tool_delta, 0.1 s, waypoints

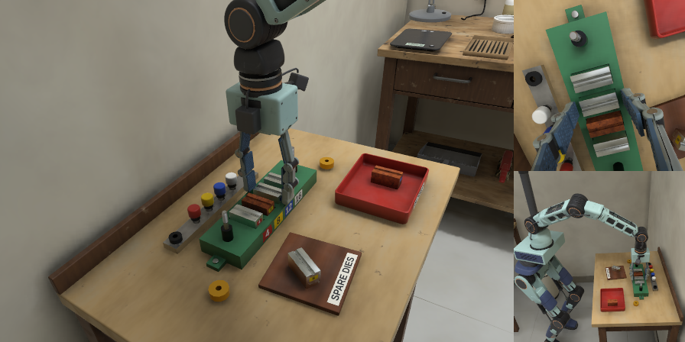R -9 413 567, 0 100 0, 84 0 -54, 66. Base. Camera 465, -4 56 83, 100 7 0

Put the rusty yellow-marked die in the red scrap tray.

R493499485500500500500 B500500500
